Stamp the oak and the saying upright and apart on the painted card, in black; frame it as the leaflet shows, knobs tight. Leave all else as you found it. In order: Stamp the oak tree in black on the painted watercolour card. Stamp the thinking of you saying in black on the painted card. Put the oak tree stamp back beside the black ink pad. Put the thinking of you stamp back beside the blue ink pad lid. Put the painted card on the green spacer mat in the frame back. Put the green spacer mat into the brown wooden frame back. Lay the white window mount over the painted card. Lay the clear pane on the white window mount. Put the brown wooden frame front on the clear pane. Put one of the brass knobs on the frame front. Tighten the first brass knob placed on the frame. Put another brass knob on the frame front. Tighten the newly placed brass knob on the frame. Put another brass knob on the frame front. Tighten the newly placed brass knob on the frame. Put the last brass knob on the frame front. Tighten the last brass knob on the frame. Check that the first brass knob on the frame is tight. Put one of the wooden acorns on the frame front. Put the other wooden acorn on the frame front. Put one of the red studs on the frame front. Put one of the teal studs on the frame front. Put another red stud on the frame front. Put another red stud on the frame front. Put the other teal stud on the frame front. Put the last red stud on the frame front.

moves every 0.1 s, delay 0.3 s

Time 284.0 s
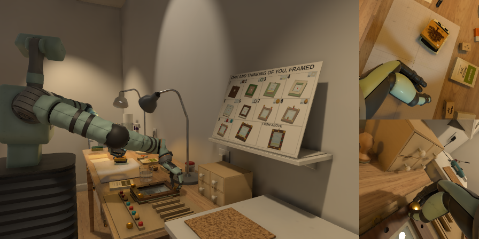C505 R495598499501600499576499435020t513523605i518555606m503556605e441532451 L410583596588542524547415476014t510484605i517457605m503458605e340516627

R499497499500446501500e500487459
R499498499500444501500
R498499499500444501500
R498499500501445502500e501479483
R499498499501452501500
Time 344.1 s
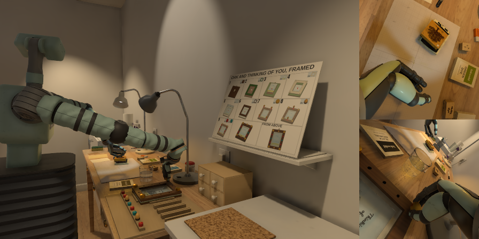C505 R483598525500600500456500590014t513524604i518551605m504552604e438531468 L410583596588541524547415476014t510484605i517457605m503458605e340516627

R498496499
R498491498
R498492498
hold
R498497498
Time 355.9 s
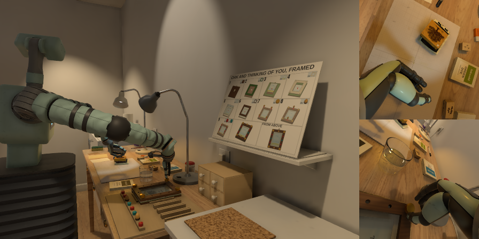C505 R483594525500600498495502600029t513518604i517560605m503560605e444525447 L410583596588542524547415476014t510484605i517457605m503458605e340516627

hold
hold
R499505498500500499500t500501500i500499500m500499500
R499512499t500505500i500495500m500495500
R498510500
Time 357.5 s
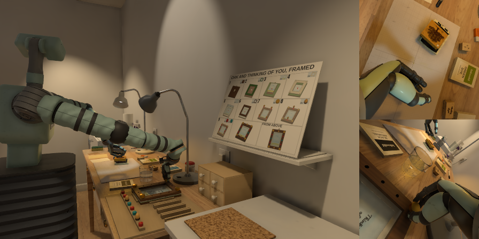C505 R482599526501600500456500590017t513521604i518552605m503550605e439531467 L410583596588542524547415476014t510484605i517457605m503458605e340516627

R498497498501535500500t501512498e509492458
R498498498501537499500t502513497i499491497m500496498
R498498499501536499500t503514496i499490496m501495498
R498498500501535500500t503515496i499489496
R497498500501533501500e506479501
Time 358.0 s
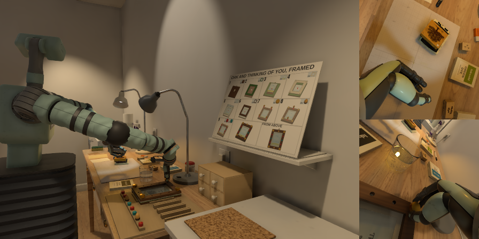C505 R483599526501600499506501600015t511523604i518551606m503550605e443527448 L410583596588542524547415476014t510484605i517457605m503458605e340516627

R497498500501531500500t504514496m500494498
R497498500500532500500
R497498500500534500500
R498498500500538499500
R498498500500545499500
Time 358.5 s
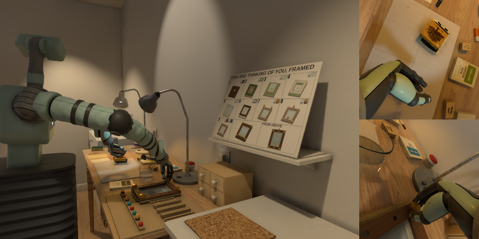C505 R482599526500600499564501577014t511523604i518551605m503550605e445520446 L410583596588542524547415476014t510484605i517457605m503458605e340516627

R499498500500551499500
R499498501500555499500
R498497501500555499500e487512546
R498497501499553499500t505515496m500495498
R498498501499541499500
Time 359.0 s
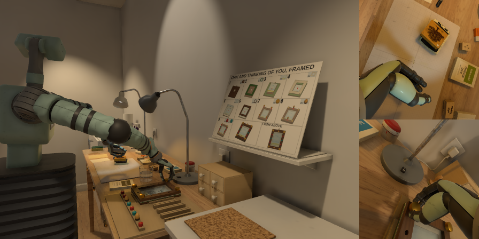C505 R482599525500600500600500498014t511523604i518551605m503549605e441530457 L410583596588542524547415476014t510484605i517457605m503458605e340516627

R497497501499519499500
hold
hold
R499498500500500500500
hold
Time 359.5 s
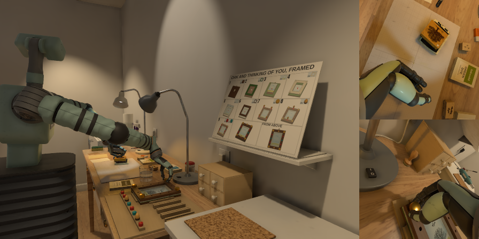C505 R482599526501600500583499444014t512523604i518551605m503550605e436533472 L410583596588542524547415476014t510484605i517457605m503458605e340516627

hold
R499497500t502507498i499494498m501498499
R499496500t500499500i500499500m500499500
Ri500501500m500501500
R499494500500499500500t500499500i500502500m500502500
R498489500500491500500t500498500i500502500
R498486499500479500500t500497500i500502500m500502499
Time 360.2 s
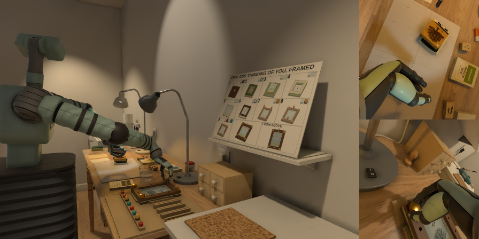C505 R482599526501600500583499444017t512521604i518552606m503550606e436533472 L410583596588542524547415476014t510484605i517457605m503458605e340516627

R499490498500464500500t500495500i500507499m500509499e514490466
R500494498500451501500t500497500i500506499m500508499e514487459
R499497499500446501500t501500500e511487458
R499498499500445501500
R499499499500444501500
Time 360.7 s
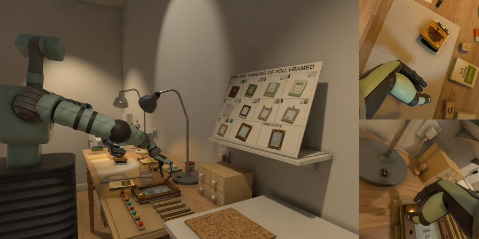C505 R482595526501600499600499494028t512517604i518559605m503559605e442528457 L410583596588542524547415477014t510484605i517457605m503458605e340516627

R499499499501445501500
R499498499501453501500e505477494
R500497498501462500500
R501497499501466500500
R501497500500463500500e493527503
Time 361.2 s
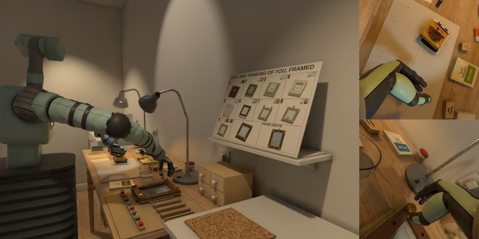C505 R481595526500600498558501581029t513519604i518560605m503560605e445519444 L410583596588542524547415476014t510484605i517457605m503458605e340516627

R500498500500459501500
R500499498500455501500
R499499499501452500500
R497499500501465500500
R497498500500485500500
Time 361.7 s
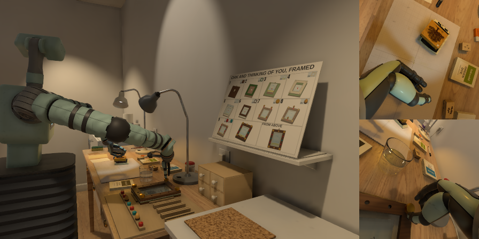C505 R482595526501600499486502599029t513519604i518560605m503561605e443528451 L410583596588542524547415476014t510484605i517457605m503458605e340516627

hold
hold
R498505499t500501500
R497511500t500505500i500496500m501496500
R498509500
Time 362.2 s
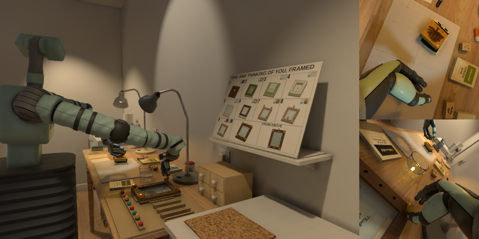C505 R482595526501600500456500590029t513519604i518560605m503561605e441529462 L410583596588542524547415476014t510484605i517457605m503458605e340516627

R499505500
R498501499500500500500t500499500i500496500m500496500
Rm500496501
Ri500497501
Ri500496500m500496500
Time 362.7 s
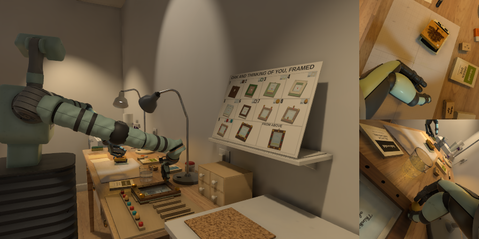C505 R481599526500600500456500590022t513521605i518556605m504556605e439531466 L410583596588542524547415476014t510484605i517457605m503458605e340516627

R499498499i500496500m500495500
Ri500494500m500495500
Ri500499500m500495500
R499498498500503500500t500505499i499497499m500499499
R500498498500515500500t500512497i499494497m500498498
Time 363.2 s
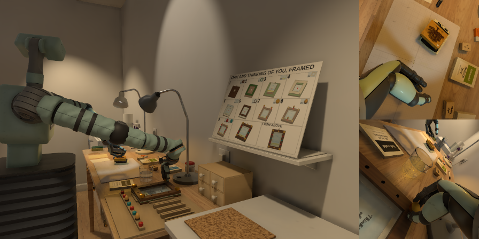C505 R481599526500600500455500590019t513520605i518552606m504551606e439531466 L410583596588542524547415476014t510484605i517457605m503458605e340516627

R499498498500528500500t501518495i499490496m500496497
R498498498500535500500e508494458
R498497499501537500500t503516496i499489496m500495498
R498497499501537499500
R498497500500536499500
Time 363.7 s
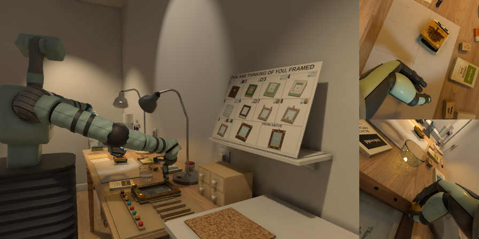C505 R482600526500600499491501600015t511522604i518551605m503550605e442531451 L410583596588542524547415476014t510484605i517457605m503458605e340516627

R497498499500534500500e505482499
R497498499501534501500
R497497500501535500500
R498497500500536499500
R499498500500541499500
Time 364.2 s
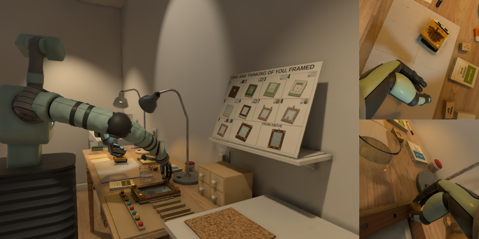C505 R481600526499600499556501583015t511523604i517551605m503550605e445522445 L410583597588542524547415476014t510484605i517457605m503458605e340516627

R499497500500548499500
R499497500500552499500
R499498500500554499500
R498498501499555499500e486511549
R498497501499552499500t505516496i500489496
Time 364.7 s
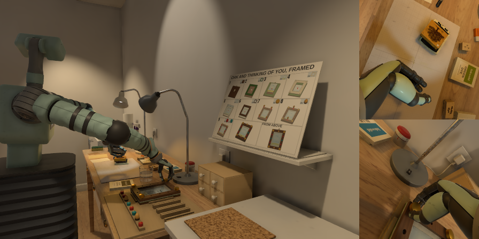C505 R481599526499600500599501514015t511523604i517551605m503550605e441531453 L410583596588542524547415476014t510484605i517457605m503458605e340516627

R497497501499534499500
R497497501499513499500
hold
hold
Rt503509498i499493498m500496499
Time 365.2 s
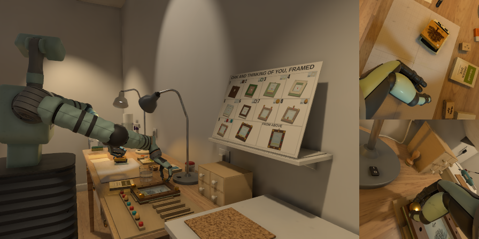C505 R481600526500600500583500445014t512523604i518551605m503550605e435535471 L410583596588542524547415476014t510484605i517457605m503458605e340516627

R499496500t500502500i500499500m500499500
R499495500t500499500i500501500m500501500
R499494500500499500500t500499500i500501500m500502500
R499490499500491500500t500498499i500501499m500502499
R499487499500479500500t500498500i500502500m500501499
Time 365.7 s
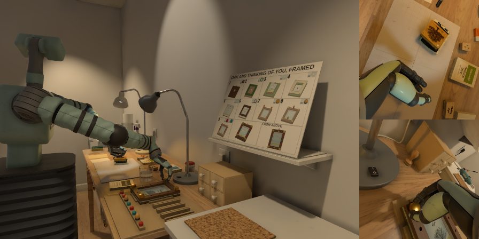C505 R481599526500600500583500445017t512522605i518553606m503551606e435535471 L410583596588542524547415476014t510484605i517457605m503458605e340516627

R499490499500464500500t500495500i500507500m500507499
R499494499500452501500t501497500e514488459
R499497498500446501500t501499500m501506500e512485459
R499498498500444501500
R499498499500444501500
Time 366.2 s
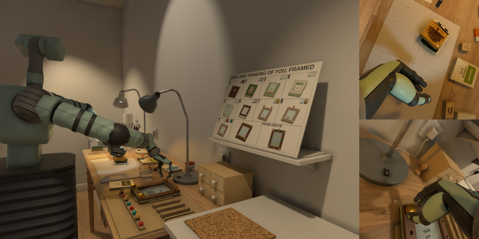C505 R481595527500600499600500494027t512518604i518559606m503558605e441531457 L410583596588542524547415476014t510484605i517457605m503458605e340516627

R499499499501446501500
R499498499501453501500e506479493
R500497499501460501500
R502497499501463501500
R501498499501461501500
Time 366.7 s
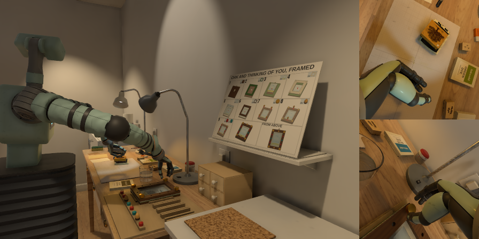C505 R480595526500600498557502582029t513518604i518561606m504560605e445522444 L410583596588542524547415476014t510484605i517457605m503458605e340516627

R499498499501457501500
R499498499501452500500
R499499500501452500500
R497499500501470501500
R497498500500490500500
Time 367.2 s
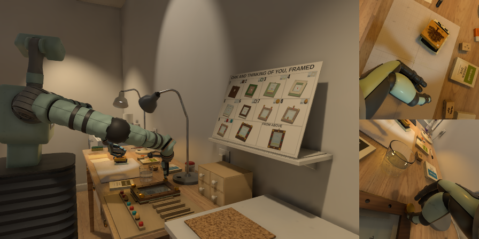C505 R481595526501600499481501598029t513519604i518561606m504560605e442529452 L410583596588542524547415476014t510484605i517457605m503458605e340516627

hold
hold
R498505498499500500500t500503500i500496500m500497500
R498511498t500505500i500494500m500495500
R498509499t500505500i500494500
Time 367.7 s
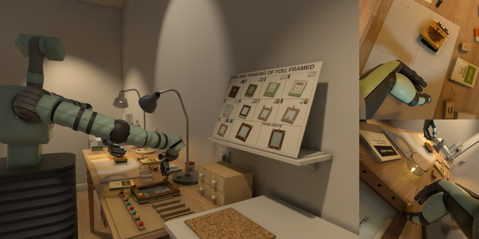C505 R481595526500600500455500589029t513519604i518561606m504560605e441530462 L410583596588542524547415476014t510484605i517457605m503458605e340516627

R498505499t500504500i500494500m500495500
Rt500499500i500494500m500495500
Ri500497500m500495500
Ri500499499m500495500
Rt500504499i500495498m500499499
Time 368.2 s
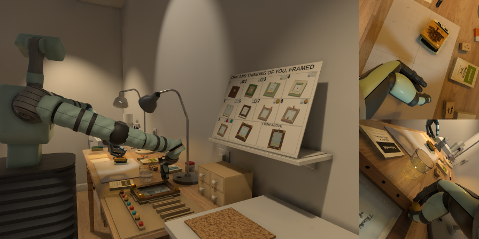C505 R480599526500600499455501589019t513522605i518554606m504554605e439531465 L410583596588542524547415476014t510484605i517457605m503458605e340516627

Rt501511498i499491498m500498499
Rt501513497i499490497m500497498
hold
R499498499500503500500t501512497i500490497m500496498
R500498499500515500500
R499497499500529499500
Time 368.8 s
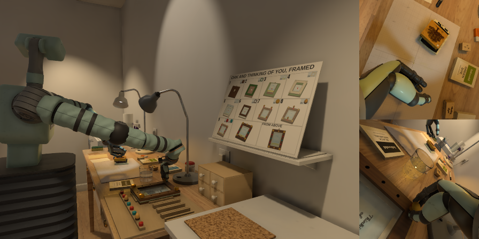C505 R480599526500600499455501589016t513523604i518551606m504552605e439532465 L410583596588542524547415476014t510484605i517457605m503458605e340516627

R498498498500536499500t501514497e508492458
R499498498501537500500t502515496i498490496m500496499
R499498499501537500500t503516495i498489496m500495498
R498498499500536499500t504516495
R498498498500534500500e505483497
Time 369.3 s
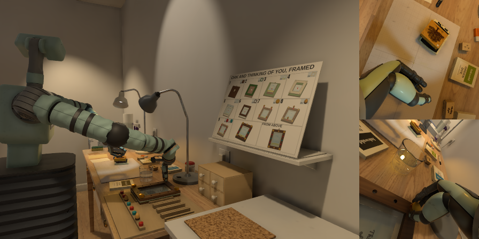C505 R481600526500600498498502600015t511523604i519550606m503552605e442528448 L410583596588542524547415476014t510484605i517457605m503458605e340516627

R498498499501533500500
R498498499501534499500
R498498499500536499500
R499498499500541499500i499487495
R499498499500548499500
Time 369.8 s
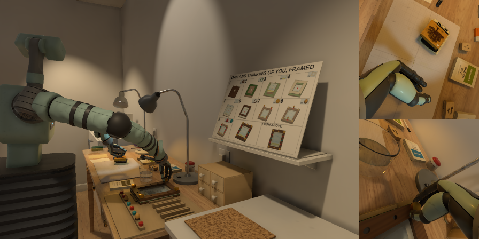C505 R480600526499600499560501580014t511524604i518551606m503552605e444523445 L410583597588542524547415477014t510484605i517457605m503458605e340516627

R499498499500552499500e492516532
R499498499499554499500
R498498499499555499500
R498498499499552499500
R497498499499534500500e489503536
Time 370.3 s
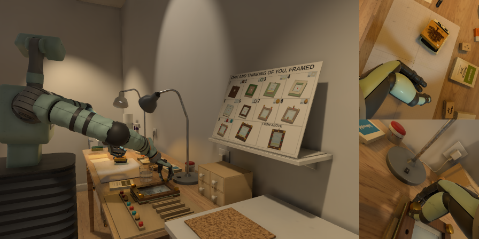C505 R481600526499600500600500504014t512524604i518551606m503552605e440532458 L410583596588542524547415476014t510484605i517457605m503458605e340516627

R497497499499513500500
R498497498
hold
Rt502513496i499489496m501496499
Rt500505499i499495499m500499500
